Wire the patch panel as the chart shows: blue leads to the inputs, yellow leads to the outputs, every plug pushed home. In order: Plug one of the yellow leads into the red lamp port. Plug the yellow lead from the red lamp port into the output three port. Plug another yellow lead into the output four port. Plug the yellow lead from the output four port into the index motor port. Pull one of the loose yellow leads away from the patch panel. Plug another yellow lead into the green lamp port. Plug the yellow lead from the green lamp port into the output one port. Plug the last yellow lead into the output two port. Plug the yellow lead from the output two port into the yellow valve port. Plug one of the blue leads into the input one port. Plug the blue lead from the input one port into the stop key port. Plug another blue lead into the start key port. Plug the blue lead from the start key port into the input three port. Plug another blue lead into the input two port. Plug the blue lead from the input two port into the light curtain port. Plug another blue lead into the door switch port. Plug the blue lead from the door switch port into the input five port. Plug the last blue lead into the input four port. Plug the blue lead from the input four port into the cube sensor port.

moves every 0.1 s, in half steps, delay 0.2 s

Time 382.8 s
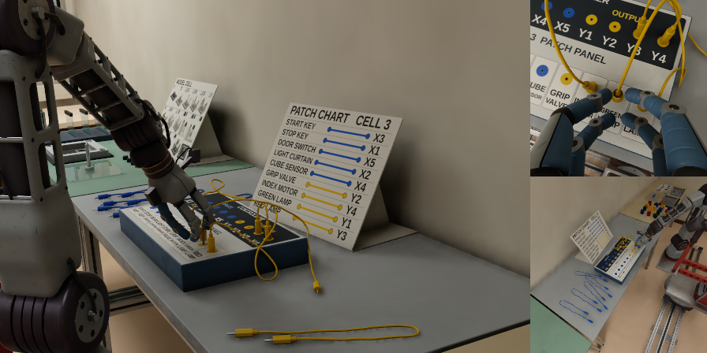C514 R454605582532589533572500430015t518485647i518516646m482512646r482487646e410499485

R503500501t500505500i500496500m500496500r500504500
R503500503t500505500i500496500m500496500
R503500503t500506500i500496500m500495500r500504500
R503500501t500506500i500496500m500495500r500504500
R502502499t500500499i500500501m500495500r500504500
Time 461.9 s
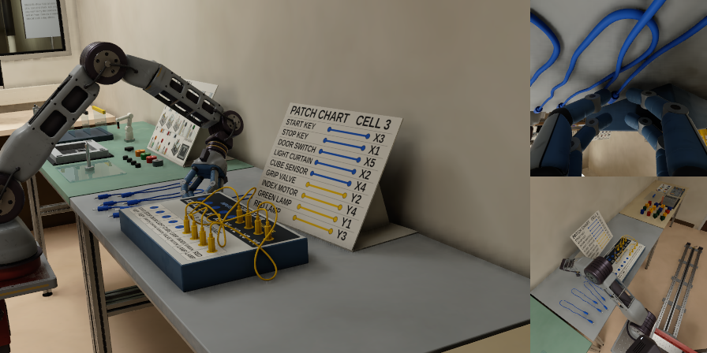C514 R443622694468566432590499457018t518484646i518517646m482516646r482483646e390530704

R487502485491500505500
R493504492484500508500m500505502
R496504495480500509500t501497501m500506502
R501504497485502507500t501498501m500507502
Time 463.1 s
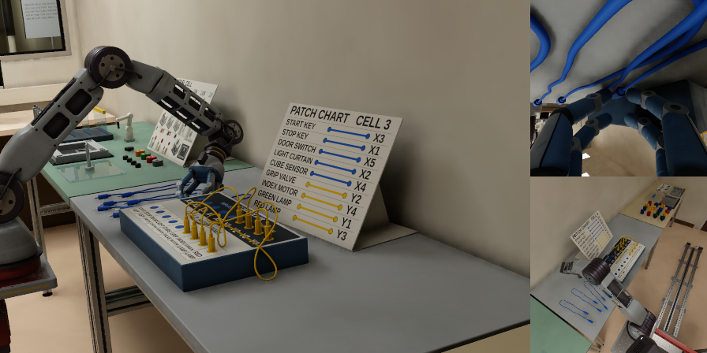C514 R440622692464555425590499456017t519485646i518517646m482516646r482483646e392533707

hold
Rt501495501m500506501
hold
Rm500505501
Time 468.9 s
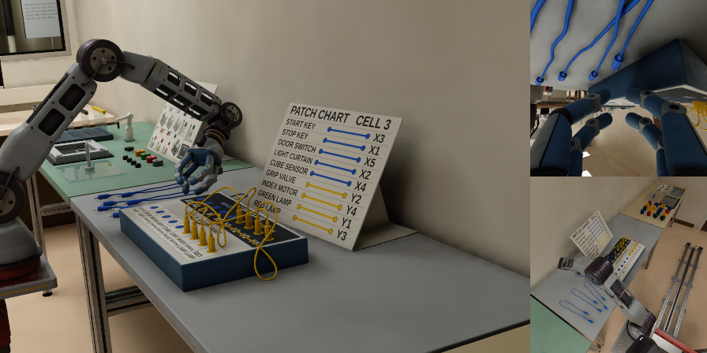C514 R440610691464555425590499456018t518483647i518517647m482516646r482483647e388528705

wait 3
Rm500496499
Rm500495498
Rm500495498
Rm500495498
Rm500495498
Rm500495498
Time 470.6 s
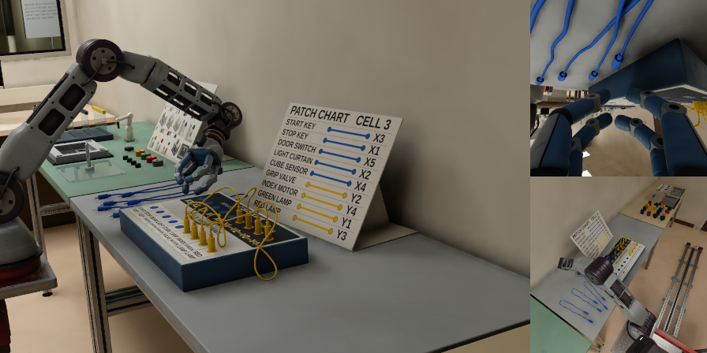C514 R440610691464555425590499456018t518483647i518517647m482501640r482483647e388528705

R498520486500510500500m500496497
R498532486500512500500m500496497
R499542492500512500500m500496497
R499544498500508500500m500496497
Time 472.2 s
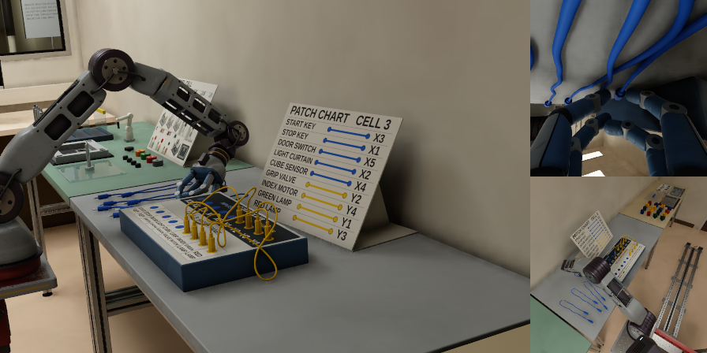C514 R439622691456555429585499447017t518483647i518516647m482490631r482482647e395535705

Rt501505500i500494500m500503504r500506500
R499502498t501500500i500499500m500497501r500506500
Rm500496500r500506499
R499502498i500500499m500495500r500506499
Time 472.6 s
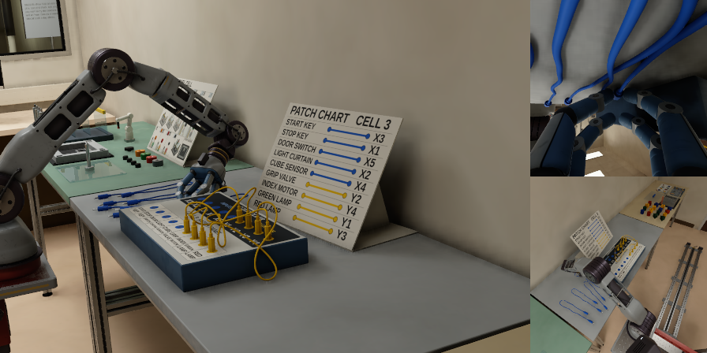C514 R439622691456555429585499447010t518487647i518513648m482507647r482489647e394534705

Rm500495500r500506500
hold
Rr500508499
Rt500503499i500496499m500493497r500507497
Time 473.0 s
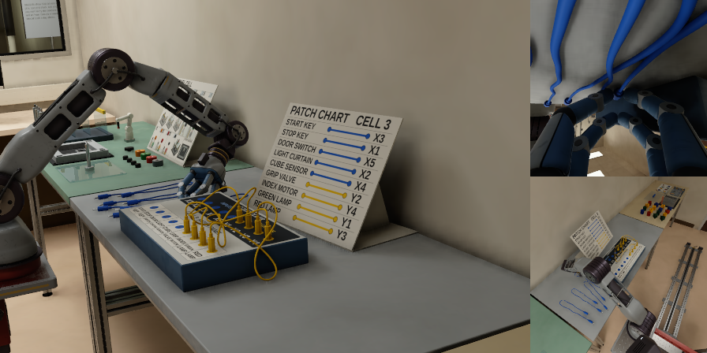C514 R439622691456555429585499447012t518487647i518514647m482505648r482492648e394534705

Rt500506498i500490497m500488494r500511494
Rt500509497i500487495m500484492r500514492
Rt500508497
hold
hold
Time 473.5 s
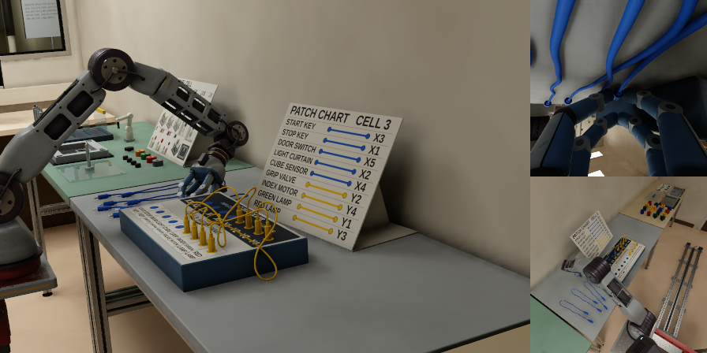C514 R439622691456555429585499447009t518488646i518512647m482504648r482493648e394534705

R500492500503500497500
R499484498506502494500
R497474497511502490500t500506498i500491497m500487494r500512495
R497470497516502484500t500504499i500494498m500491496r500509497
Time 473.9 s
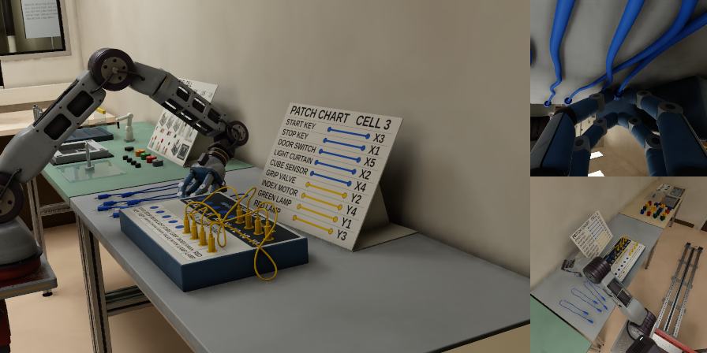C514 R439622691456556429585499447008t518488646i518512646m482504648r482493647e394534705

R494462496522504478500t500503499i500495498r500508497
R494458496527506474500
R494454494529506474500t500504498
R496456493527504474500
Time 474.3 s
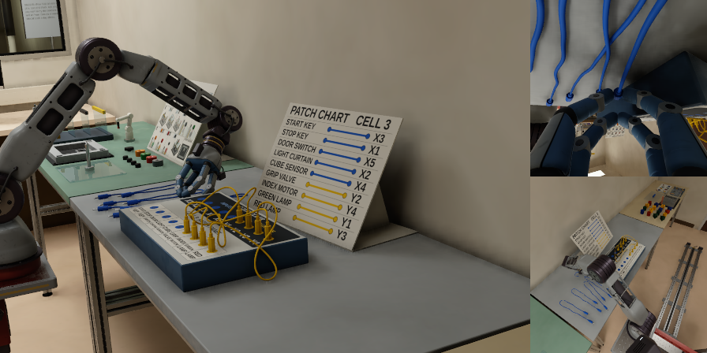C514 R438616690462568437583496445009t518487647i518512647m482504648r482492648e387525700

R496458493527504474500
R494458494529506474500
R494458494529506474500
R496458493529506474500
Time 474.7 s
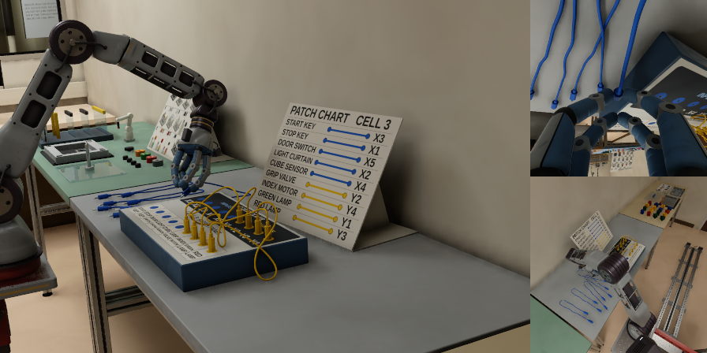C514 R437608689474585454580492440009t518487647i518512646m482504648r482492648e373514692

R499460490527504474500
R502460487527504474500
R505464482527506474500
R508468479529506474500
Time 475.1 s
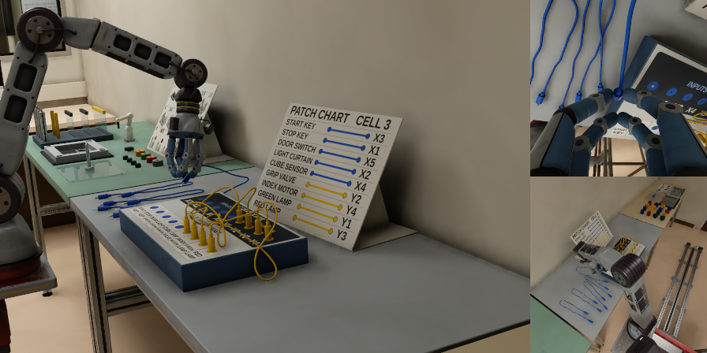C514 R437599688490596473576490435009t518487647i518512646m482504648r482492648e358506684

R512476473529504474500
R515484468529504474500
R518492465527506474500
R522498463527506472500
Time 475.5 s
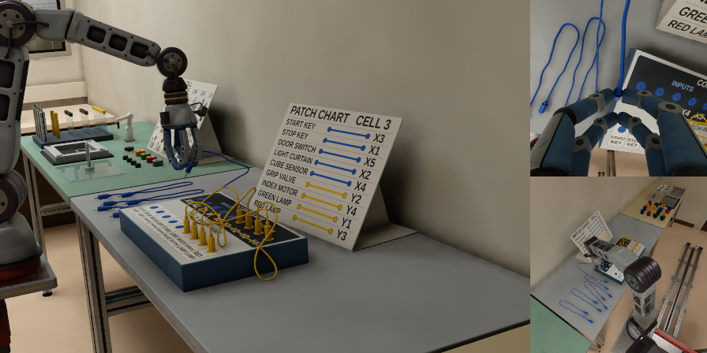C514 R439593685507599493571490431009t518487647i518512646m482504648r482492648e345502678

R522510463527506472500
R520518464529504472500
R516532472529504474500
R512538477527506474500
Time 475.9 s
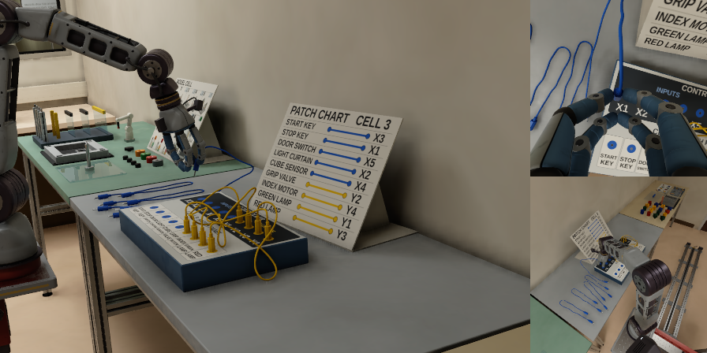C514 R444592678526596512567491426009t518487647i518512646m482504648r482492648e339501674

R506540487522506478500
R502534493516504484500i500494498r500510496
R499528498508502491500i500495498r500509496
R499522498
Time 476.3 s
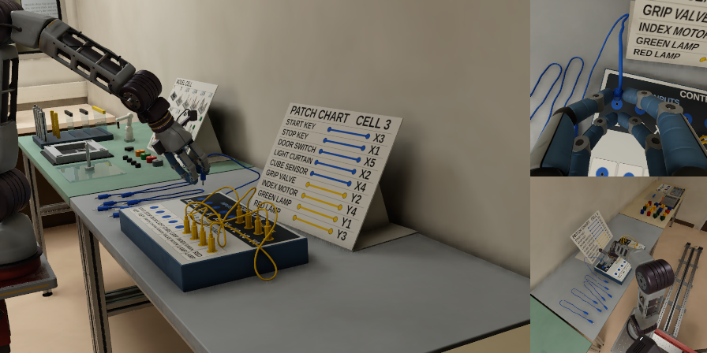C514 R447599673543586528563494422009t518487647i518512646m482504648r482492648e339501672

R498514501
hold
hold
hold
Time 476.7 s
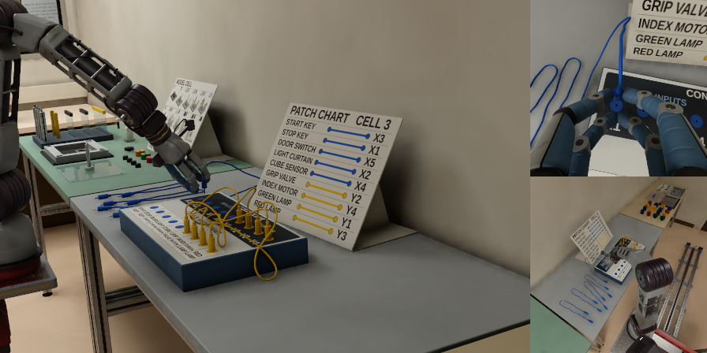C514 R448604673547583531562494421009t518487647i518512646m482504648r482492648e341501671

hold
R495502497499500498500
R492504494498500494500
R489506493498500492500
R490506495498500494500
R492508496499500496500
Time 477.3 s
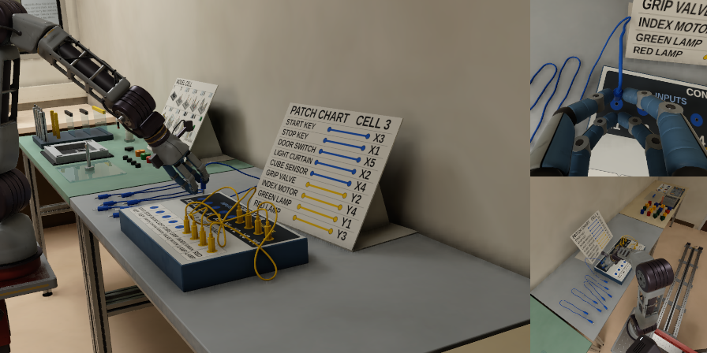C514 R447604673548582530561493421009t518487647i518512646m482504648r482492648e340501671

R497510499
R500512500
R500514500
R500514500
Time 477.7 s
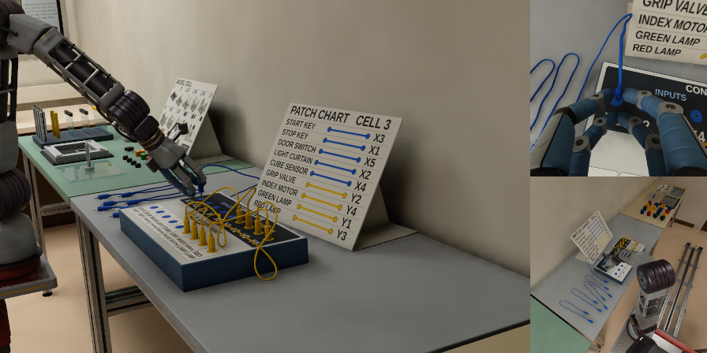C514 R445606672551581530561490422009t518487647i518512646m482504648r482492648e338501671

R500512500
R498508501
R498508501i500494498r500510496
Rt500505498i500492497m500489495
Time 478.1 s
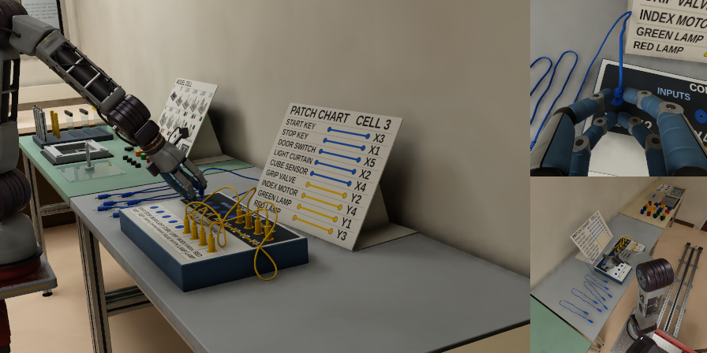C514 R446608672551581530561490422009t518488646i518513646m482504648r482493648e340501671

R500508500i500491497m500488494r500511495
Rt500506498i500490497m500487494r500512495
Rt500507497i500489496m500486493r500513494
R500506500501500502500t500506498i500492497m500489495r500511496
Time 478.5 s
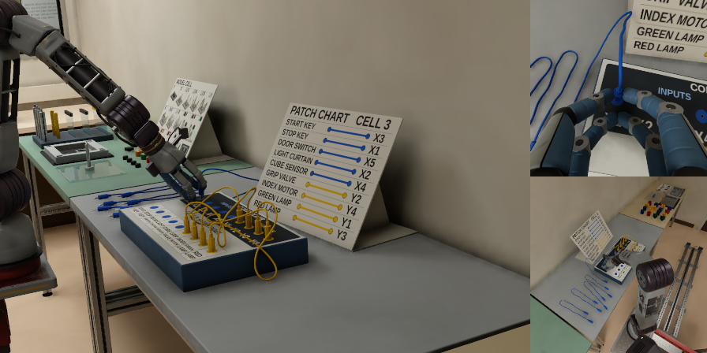C514 R445608672551581530561490422009t518488646i518512646m482504648r482493647e340501671

R502502499500498506500t500502500i500497499m500496499r500504499
R502498499498494513500t500499500i500501500m500501500r500499500
R504494501497494518500
R504490499497494518500t500499499i500501499m500501499r500499499
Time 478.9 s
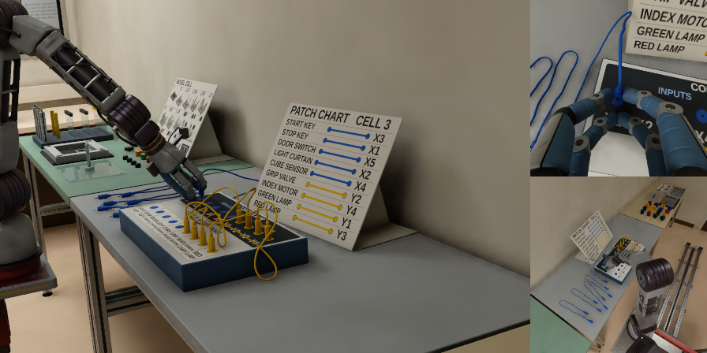C514 R445608672550581530562491422009t518488647i518512646m482505648r482493648e340501670

R504482499497494518500t500499500i500501500
R504478499499494515500t500497500i500503500m500503500r500497500
R504484499499498509500m500503500r500497500
Ri500502500m500505500r500495500
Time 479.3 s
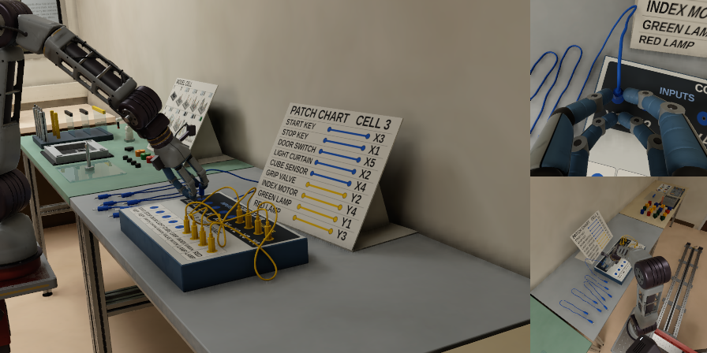C514 R446606672538587531566498425012t518486646i518514646m482506648r482491647e344502670

Rt500501500i500499500m500506499
Rm500506499
Ri500499500m500495499r500504499
R501500502t500504500i500496500m500495500r500506499
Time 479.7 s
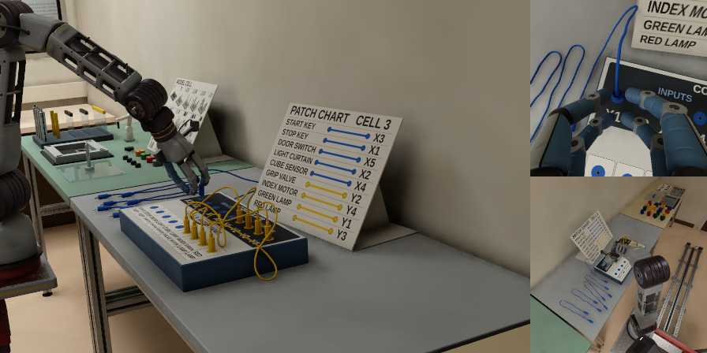C514 R446604672534589530567500425017t518484646i518516646m482511647r482487647e344502670

R501500504t500504500i500496500m500495500r500506499
R503500503t500504500i500496500m500495500r500505500
R503502501t500504500i500496500r500504500
Rt500504500i500496500r500504500
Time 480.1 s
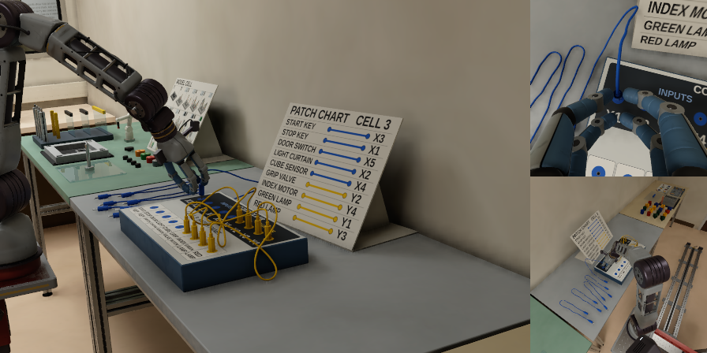C514 R446604672534589530567500425009t518488646i518513646m482508647r482491646e344502670

Rt499500500i500499500r500501499
R497504499t500504498i500493497m500491496r500508496
R497506499t500509495i500486493m500484492r500514493
R497510499t500512494i500482491m500481489r500519490
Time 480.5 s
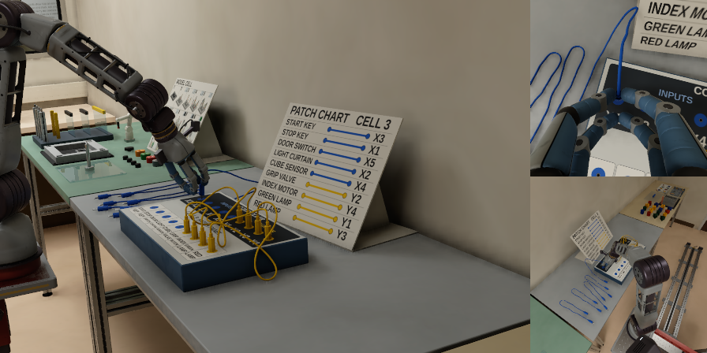C514 R446605672534589530567500425005t518490647i518510647m482506647r482493647e345502670

R497514499m500481490
R497518499r500518491
R497520499t500511495
R497524499
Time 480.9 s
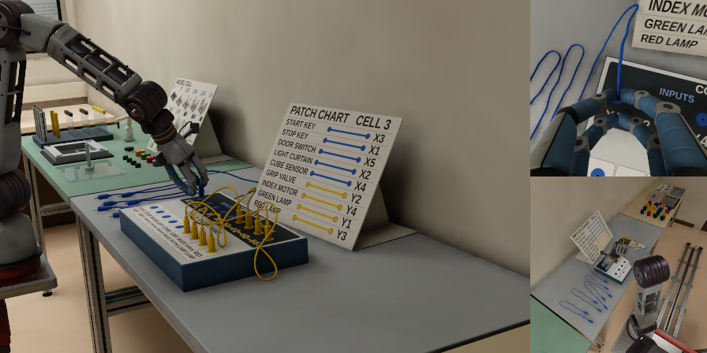C514 R446606672535589530567500425002t518491646i518509646m482504646r482494646e345502670

R498524501
R498518501
hold
R500518500
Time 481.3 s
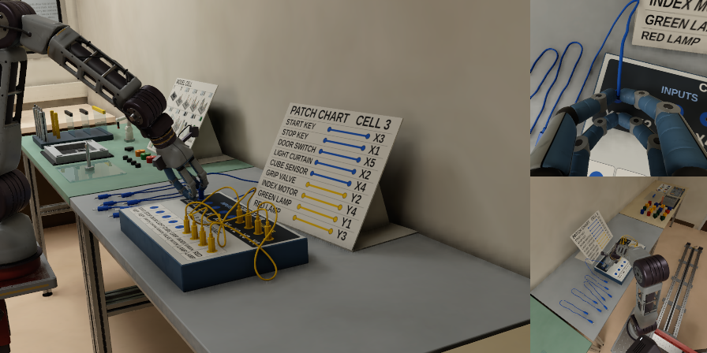C514 R446608671535588531567499425002t519491645i518509645m482504646r482494646e346502670

hold
Ri500484493
R499514503t500507497i500490496m500489494r500511494
R499508503t500498500i500500499m500502499r500499499
R500506500t500493501i500507501m500511500r500490500
R500502500t499492502i500508502m500511501r500490501
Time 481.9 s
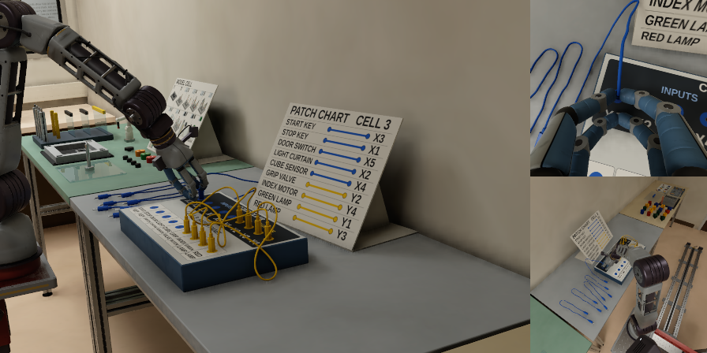C514 R446608671536588531567499425002t519491645i518509645m482505646r482494646e346502669

R500498500499500503500t499493501i500508502
R500494500i500504501m500504500
R500486500t500499500i500501500m500502500
R497476499499500503500t500501500
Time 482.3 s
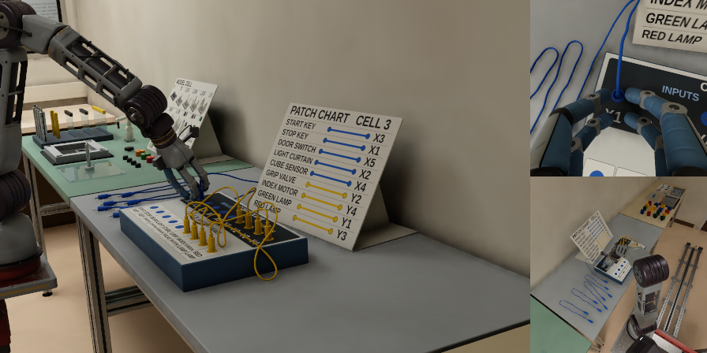C514 R445608671534589530567500425019t518482647i518517647m482516647r482484647e346502670

R496466499494498508500
R496458499486498515500
R496448501478498522500
R494440500473500528500
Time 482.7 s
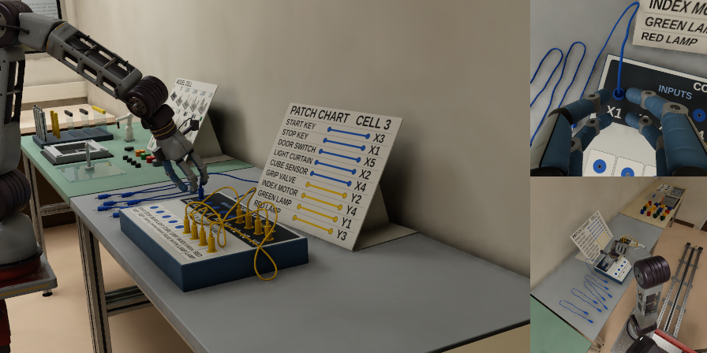C514 R445603671530591528567500426019t518483647i518517646m482517647r482484647e344502670

R490440501472500530500
R483442506471500528500
R475450514471498528500
R467460521472498530500
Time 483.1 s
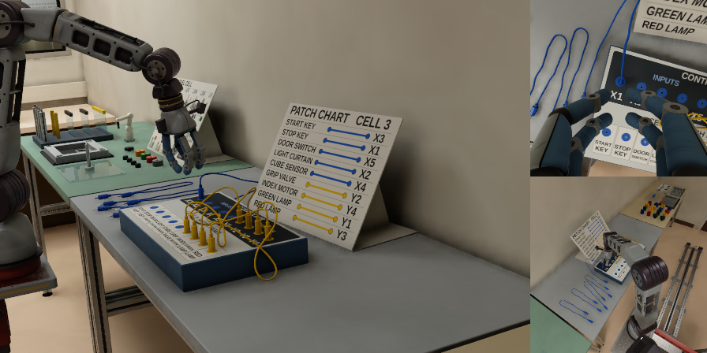C514 R442591671512599510568499426018t518483646i518517646m482517647r482484647e344502673

R460476526471500533500
R457490529470500531500
R458504533472498530500
R460516532472498530500
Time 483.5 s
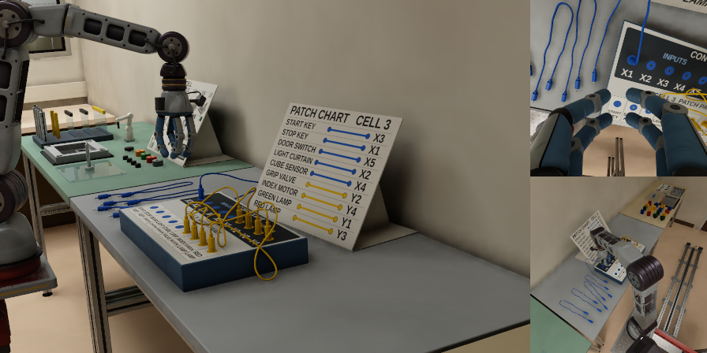C514 R434583675491599489568498427018t518483646i518517646m482517647r482484647e347502676

R468528530472500530500
R473536526472500530500
R480546521473500532500
R485550518472498530500
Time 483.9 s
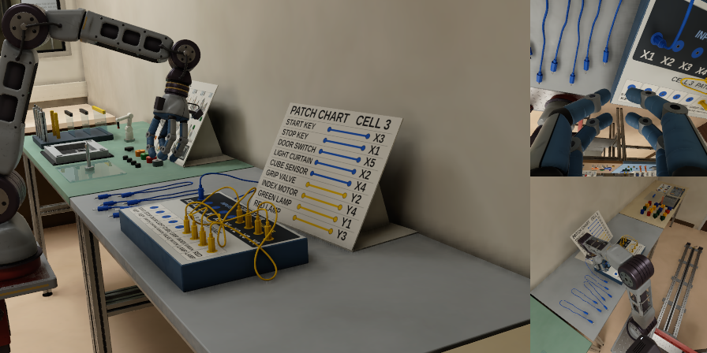C514 R426587680472591470569498428018t518483646i518517646m482517647r482484647e353504681

R492554515472498530500
R496554512472500530500
R501558510472500530500
R502556508473498528500
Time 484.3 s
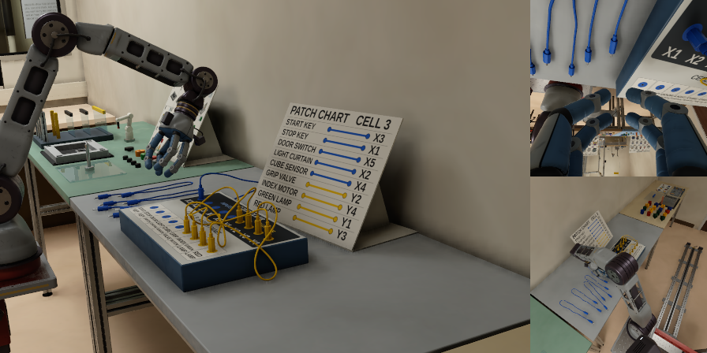C514 R423597683454575452570498429018t518483646i518517646m482517647r482484647e367510688

R504552505480498521500
R503544503487500513500
R501526502496500506500
hold
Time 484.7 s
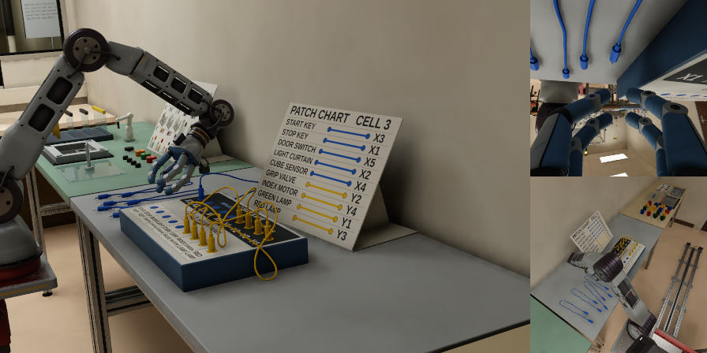C514 R423607684443557441571499430018t518483646i518517646m482517647r482484647e382521695

hold
hold
R500508500
R498518501
R498526501
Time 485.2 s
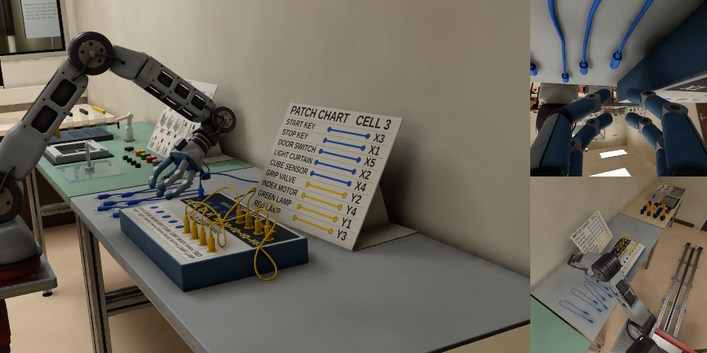C514 R423610684442555440571499430018t518483646i518517646m482517647r482484647e385523696

R498530501
R500534500
R500534500
R500530500
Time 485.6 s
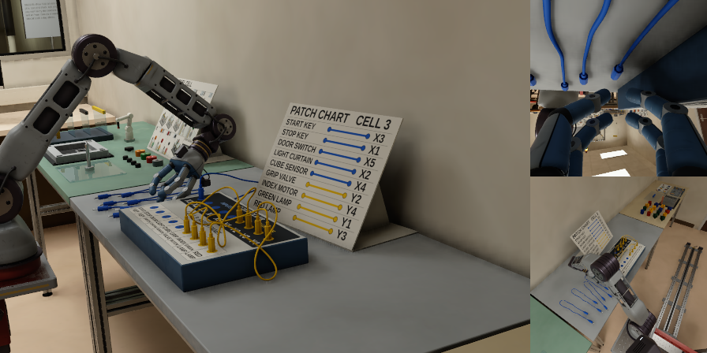C514 R423615684442555440571499430018t518483646i518517646m482517647r482484647e387524697

R500524500
R500518500
R500512500
hold
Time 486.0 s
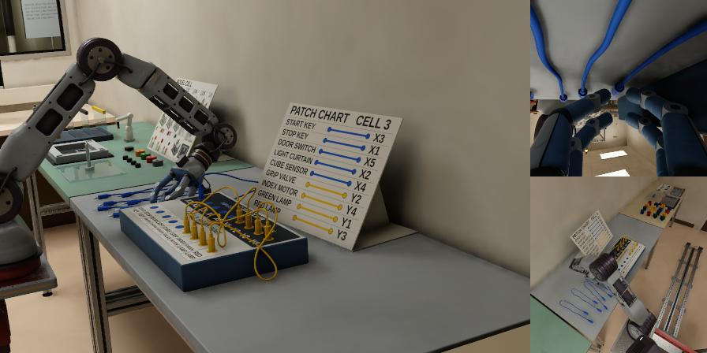C514 R423621685442555440571499430018t518483646i518517646m482516647r482484647e389527698

Rm500501500
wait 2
Rt500503500i500497500m500497500r500504500
R499502498t500505500i500495500m500495500r500505500
Rr500505500
Rt500505500i500495500m500495500r500505500
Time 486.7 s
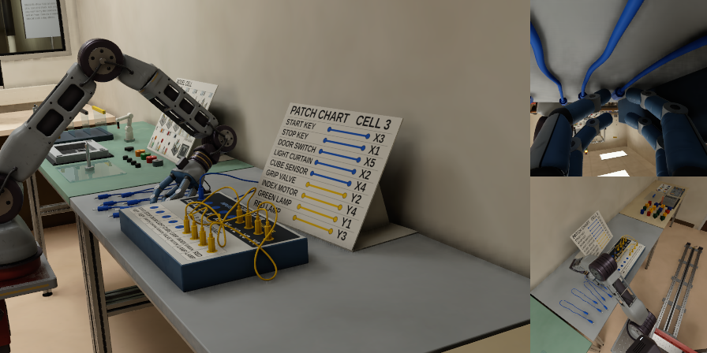C514 R423622684442555440571499430015t518485647i518516646m482515647r482485647e390528698

Rt501500500i500501500m500495500r500505500
Rm500495500r500505500
Rm500495500r500506500
Rt500504499i500494498m500497498r500503498
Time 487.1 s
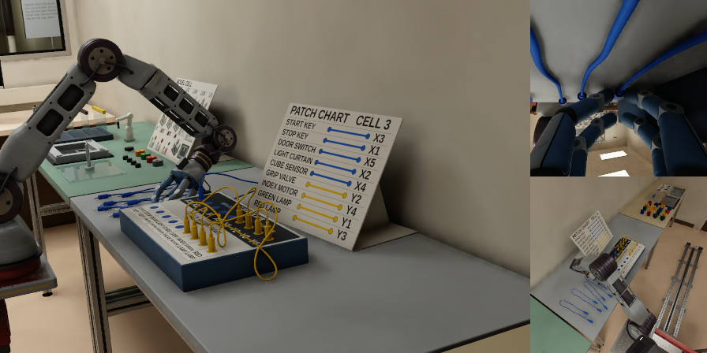C514 R423622684442555440571499430011t518487647i518514647m482509647r482490647e390527698

Rt500508498i500489497m500493496r500508496
Rt500509497i500487496m500491495r500509495
Rm500491496
Rr500509496
